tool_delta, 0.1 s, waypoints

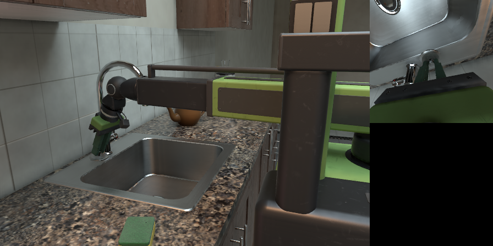R -312 373 994, -39 89 22, -49 0 -87, 20. Camera 597, 0 27 96, 100 2 0

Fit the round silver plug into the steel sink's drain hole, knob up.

R610453445500500500480
